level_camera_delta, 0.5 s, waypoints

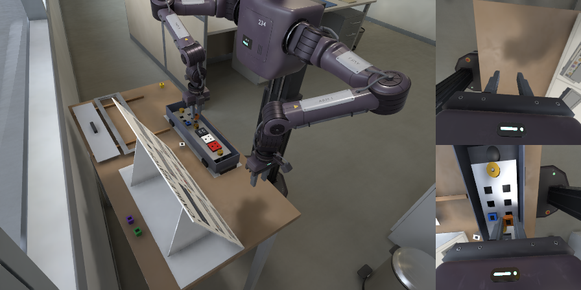R -53 744 985, 0 100 0, 83 0 55, 21. L 188 736 610, 0 100 0, -84 0 -55, 38. Base. Camera 830, 4 69 73, 100 -6 0

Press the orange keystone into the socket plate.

R500503501500500500479 L500500500500500500500 B500500500
